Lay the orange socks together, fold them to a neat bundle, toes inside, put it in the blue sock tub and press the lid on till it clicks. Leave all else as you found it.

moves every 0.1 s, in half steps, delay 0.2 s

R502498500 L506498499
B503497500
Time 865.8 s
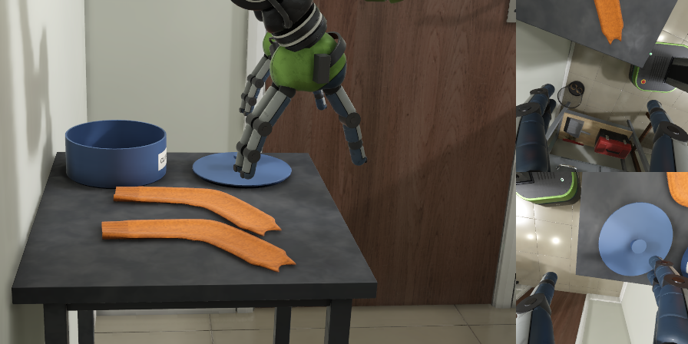C518 R512596628500600500407500464126t500425646i512574647m488574647e576523596 L511577492500600500593500536126t500575645i512426647m488426647e577494483

B509488500
L502498500 B518477500
B527467500
R493506505 B533459500
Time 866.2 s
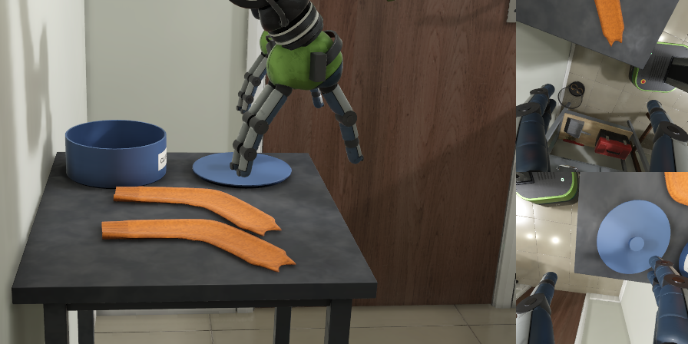C518 R509595630500600500407500464126t500425646i512574647m488574647e574523597 L509576494500600500593500536126t500575645i512426647m488426647e575493484

B536454500
B537453500
B536455500
B531461500
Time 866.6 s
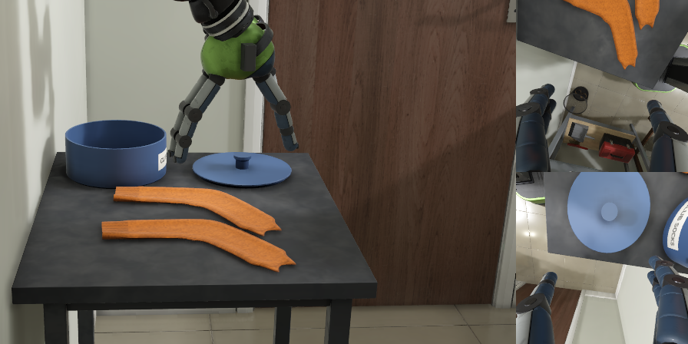C518 R488597642500600500407500464126t500425646i512574647m488574647e555523608 L488577506500600500593500536126t500575645i512426647m488426647e556493495

B524469500
B516480500
B508491500
hold
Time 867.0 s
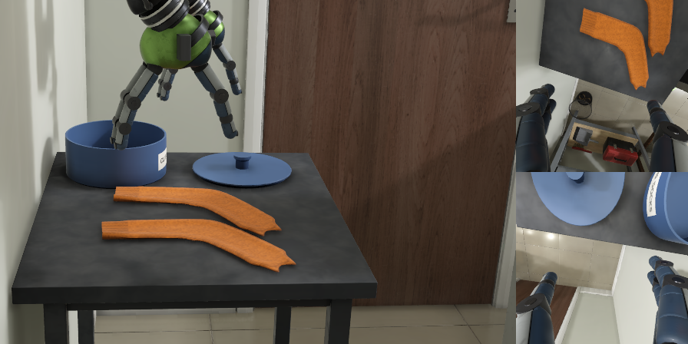C518 R471597653501600500407500464126t500425646i512574647m488574647e537523619 L470577517501600500593500536126t500575645i512426647m488426647e539494506

L511494496
hold
hold
hold
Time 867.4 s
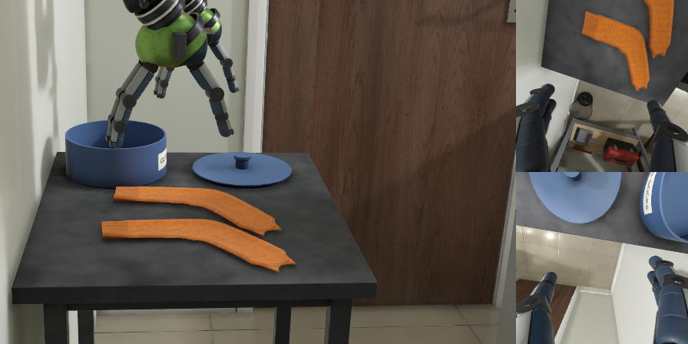C518 R471596652500600500407500464126t500425646i512574647m488574647e535523620 L470576516500600500593500536126t500575645i512426647m488426647e536495507

hold
hold
hold
hold
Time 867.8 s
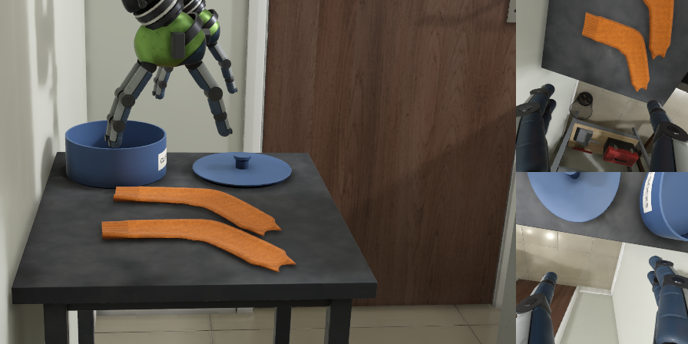C518 R469597653500600500407500464126t500425646i512574647m488574647e534523621 L469577517500600500593500536126t500575645i512426647m488426647e535493508

R496498499501490504500t500507500i500493500m500493500 L499502504501494506500t500492500i500508500m500508500
R486500500501480506500t500512500i500488500m500488500 L492508514500486512500t500488500i500512500m500512500
R489498494501468504500t500511500i500489500m500489500 L500514524500476510500t500488500i500511500m500511500
R498494486500458498500t500511499i500490499m500490499 L518518533501468506500t500489500i500511500m500511500
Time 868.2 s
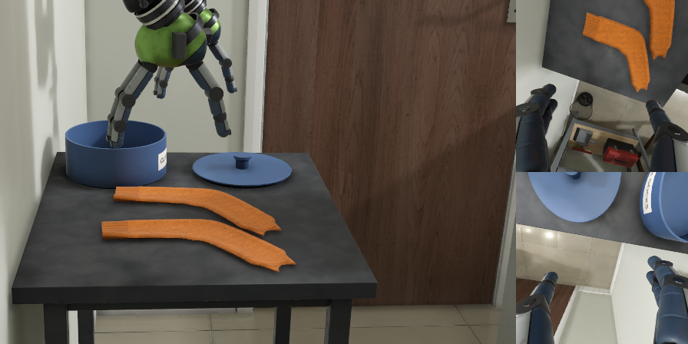C518 R469596653499600500408499462124t500429646i512570647m488570647e534523620 L469577517499600500593501537124t500571646i512431647m488431647e536494508

R502492477501442496500t500511500i500489500m500489500 L540520542502462498500t500489500i500511500m500511500
R495490472502430498500t500511500i500489500m500489500 L557522547503456493500t500489500i500511500m500511500
R488494468502422498500t500512500i500488500m500488500 L562524550503454491500t500489500i500511500m500511500
R480494465500420500500t500511500i500489500m500489500 L558526551503450493500t500489500i500511500m500511500
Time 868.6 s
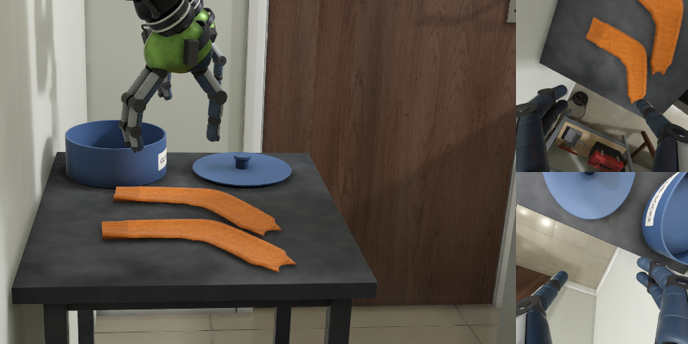C518 R468596651500600500420500439095t500443646i512555647m488555647e536524618 L471580523497600499584503553095t500556646i512445647m488445647e542501509

R475498462500418500500t500511500i500489500m500489500 L548528553501450496500t500489500i500511500m500511500
R472498458500418502500t500512500i500488500m500488500 L541530552502448498500t500489500i500511500m500511500
R469498451500418502500t500512500i500488500m500488500 L537530548500448500500t500489500i500512500m500512500
R468498445500418502500t500512500i500488500m500488500 L537530546500448502500t500488500i500512500m500512500
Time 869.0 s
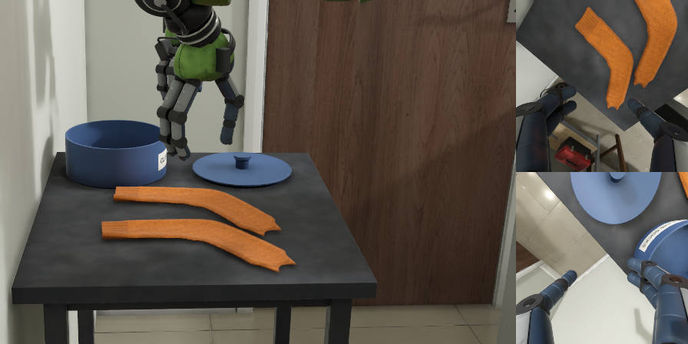C518 R464595645500600500456500410068t500457646i512542647m488542647e540526614 L480585532500600500566500575069t500543646i512457647m488457647e552510510

R467496439500418502500t500512500i500488500m500488500 L534530543500448502500t500488500i500512500m500512500
R468498433500418502500t500503499i500498499m500498499 L534530543502446502500t500498499i500501499m500501499
R467498429500418502500t500511497i500492498m500492498 L531530539502446502500t500492498i500506499m500506499
R468498422500420502500t500502500i500498500m500498500 L531528537502446502500t500496500i500504500m500504500
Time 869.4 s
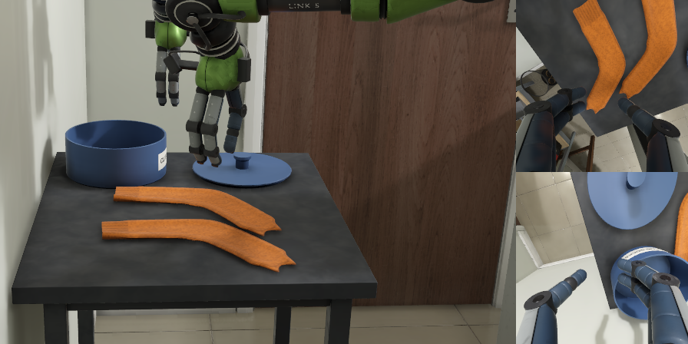C518 R458595636500600500502500400040t500471646i512529647m488529647e544527611 L486590540500600499541501591042t500530646i512471647m488471647e562517512

R471498418500420502500t500510498i500492499m500492499 L531524535500448500500
R474498411500418500500t500500501i500499501m500499501 L530518533500448500500t500498500i500504500m500504500
R477496404500418500500t500504499i500496499m500496499 L529514529500448502500t500492498i500507499m500507499
R480496398500418502500t500511497i500491498m500491498 L529510527500448502500t500499500i500502500m500502500
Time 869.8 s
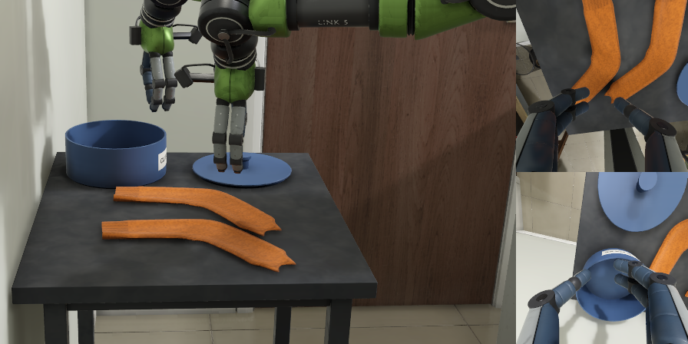C518 R453596623500600500547500412029t500478644i512524646m488524646e547528608 L490595546500600500511500599034t500526646i512475647m488475647e571522512

R485498393498418502500t500498501i500500501m500500501 L531512525500448502500t500495499i500504499m500504499
R491502390498418502500i500502501m500502501 L530514523500448502500t500503501i500499500m500499500
R495506387498420500500 L532522521502448502500
R499512389498422500500 L530528519502448502500
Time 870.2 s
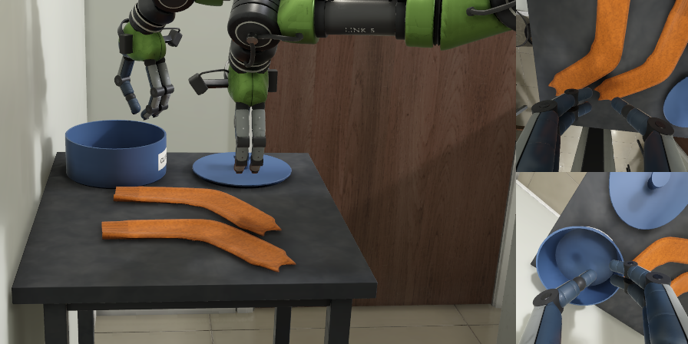C518 R449595607500600501582500443021t500482644i512520646m488520646e549529606 L495597551500600499481501598026t500521645i512479646m488479646e580526513

R501524400498428500500 L529534515500452502500
R502534416498438500500 L524538512500460500500
R502542441498452500500 L520536509500470500500
R501546461498468500500 L515532505500480500500
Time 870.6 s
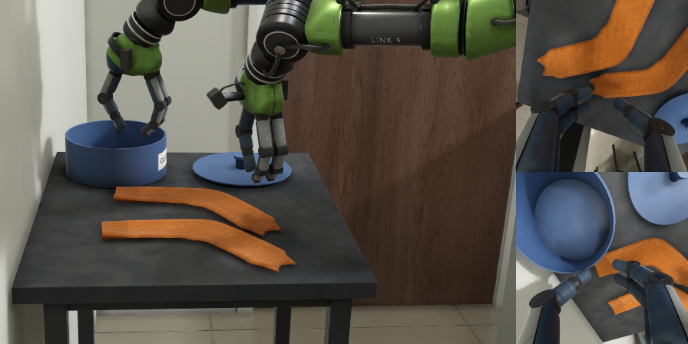C518 R448598589500600501599500484029t500476645i512523646m488523646e549529604 L499602554500600500454500589029t500524645i512478646m488478646e588528512

R502542479498482500500 L511524502500488502500
R503534491 L506514501
R502520498 L504508499
R502508500 L502502500500500500500
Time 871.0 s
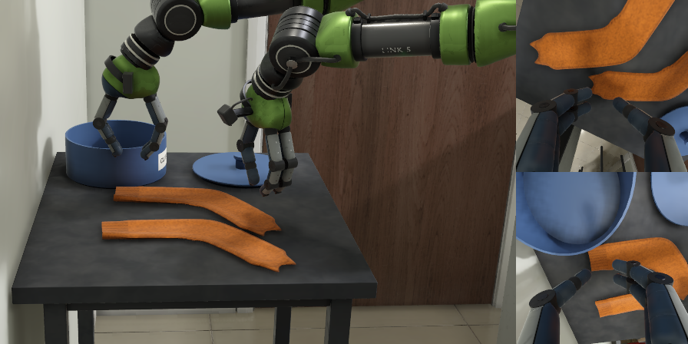C518 R448606583500600500600500502030t500476645i512523646m488523646e548528602 L501607555500600500444500583029t500524645i512478646m488478646e590529512

hold
hold
hold
hold
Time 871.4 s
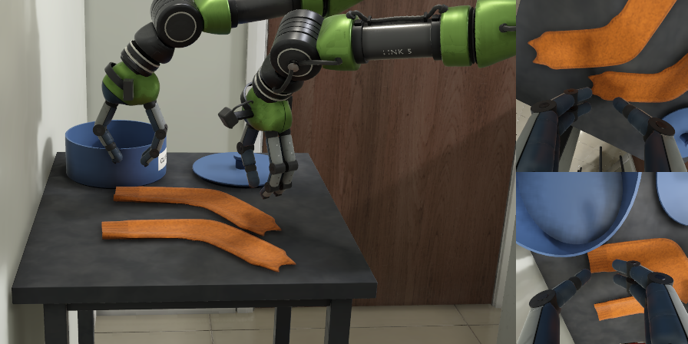C518 R448608583500600500600500503030t500476645i512523646m488523646e547528602 L501608555500600500443500582029t500524645i512478646m488478646e590529512

hold
R504496499 L504498499
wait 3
R502512500 L502512498
R500530500 L500530498
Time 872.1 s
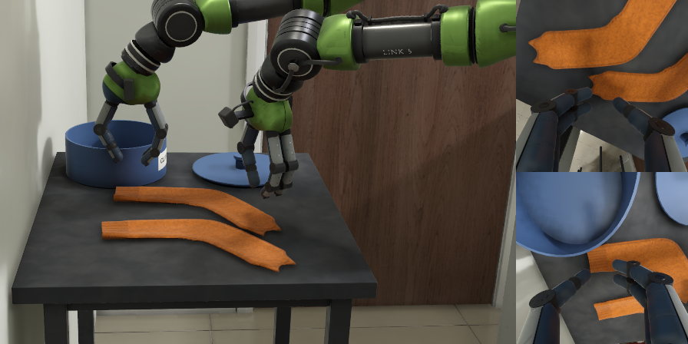C518 R448607583500600500600500503030t500476645i512523646m488523646e547528602 L502608555500600500443500582029t500524645i512478646m488478646e591529512

R498550500 L498550498
R498564502 L494562499500502500500
R500560502 L496558499
R500548500500502502500 L498548498
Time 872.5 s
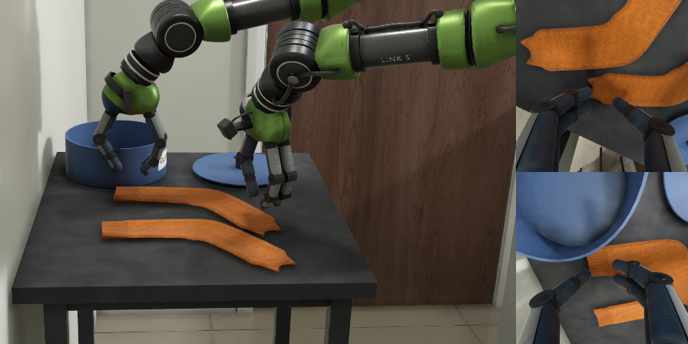C518 R448613583500600500600500503030t500476645i512523646m488523646e545528602 L501613555500600500443500582029t500524645i512478646m488478646e589529513

R502532500 L502532500
R502520500 L504522499
R504510499
hold
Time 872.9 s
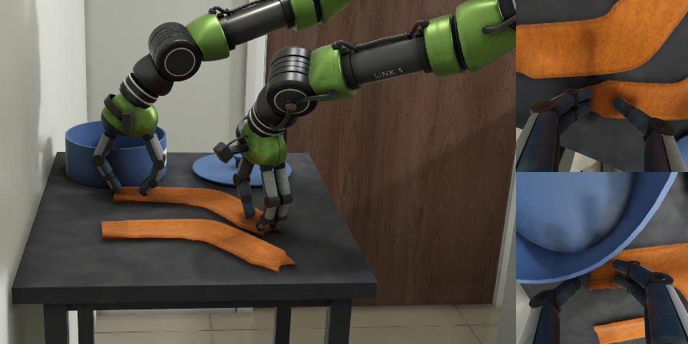C518 R447621583500600500600500502030t500476645i512523646m488523646e541526601 L500621555500600500444500583029t500524645i512478646m488478646e584527514

hold
hold
R504502499t500505500i500496500m500496500 L500502500t500495500i500504500m500504500
R506504501 L500504502
R508504501i500496500m500496500 L499504504
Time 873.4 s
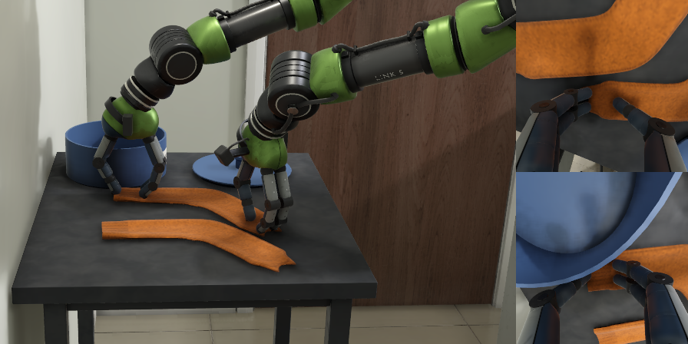C518 R447622583499600500600501502029t500476645i512523646m488523646e540526601 L501622555500600500444500583029t500524645i512478646m488478646e583527515

R512506500t500505500i500496500m500496500 L499504504t500496500i500504500m500504500
R514506500i500496500m500496500 L499504504t500496500m500504500
R514506500t500504500i500496500m500496500 L499504506t500496501i500504501
R514504502t500504500i500496500m500496500 L499504506t500496501i500504501m500504501
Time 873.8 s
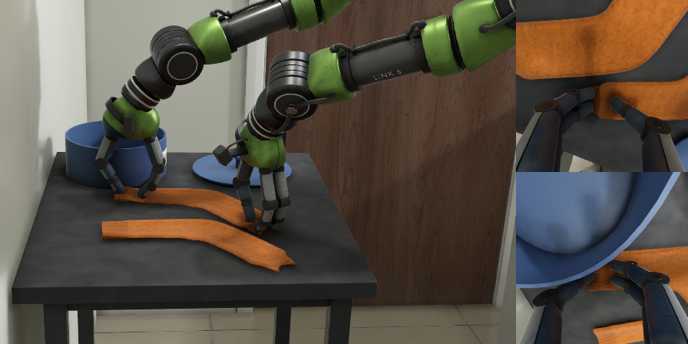C518 R448622583499600500600501502020t500481645i512519646m488519646e541526601 L500622555500600500444500583020t500519645i512482646m488482646e582527515

R514504502t500504500i500496500m500496500 L499504506t500496500i500504500m500504500
R514504502t500504501i500496501m500496501 L499504506t500495500i500505500m500504500
R514504500t500504501i500496501m500497501 L499506506t500495500i500505500m500505500
R514504500t500504500i500496500m500496500 L499504506i500505500m500505500
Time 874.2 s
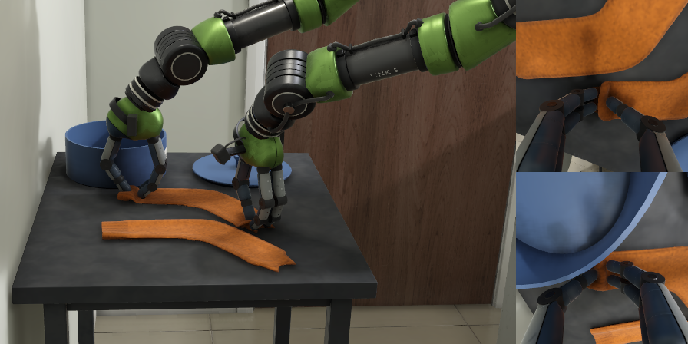C518 R449622583499600500600501502010t500486645i512514646m488513646e542527601 L499622557500600500444500583011t500514645i512486647m488486647e581526516

Rt500505500i500495500m500495500 L501504504t500496500i500505500m500505500
R510506500t500505500i500495500m500495500 Lt500496500i500505500m500505500
Ri500495500m500496500 Lt500496500i500505500m500505500
Rt500505500i500494500m500495500 Lt500496500i500505500m500505500
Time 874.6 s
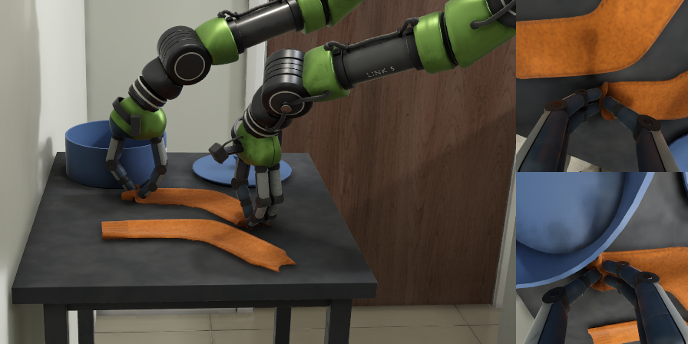C518 R451622583499600500600501502001t500490645i512509647m488509646e544527601 L498622558500600500444500583001t500509645i512491647m488491647e580526517

R506506501t500500499i500494500m500494500 Lt500501500i500506500m500506500
Rt500500499i500493499 Li500504499m500506499
Rt500504498i500496498m500497498 Lt500495498i500504498m500504498
Rt500509497i500495497m500496497 Lt500490497i500506497m500505497
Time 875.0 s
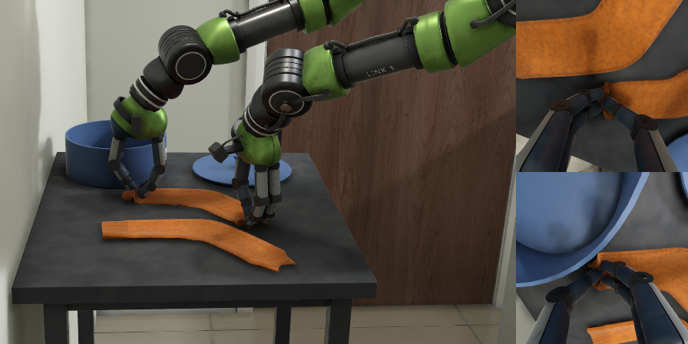C518 R451622583499600500600501502000t500491646i512505648m488506648e544527601 L498622558500600500444500583000t500508646i512494648m488495648e580526517

R502502502t500512495i500493496m500494496 L502502502t500488495i500507496m500507496
R504494501t500512496i500492496m500493497 L504494499
R506478499 L504478497
R505458495 L503458493
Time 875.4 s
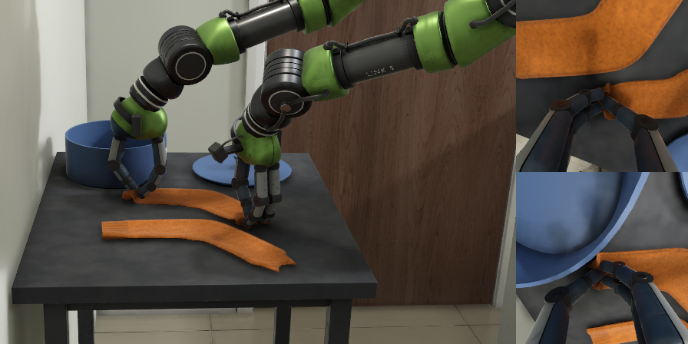C518 R451622583499600500600501502000t500492645i512505647m488505647e544527601 L498622558500600500444500583000t500507646i512494647m488495647e580526517

R504440487 L504440487
R504432479 L504432479i500508497
R503436473 L504438475
R502450475 L502450475
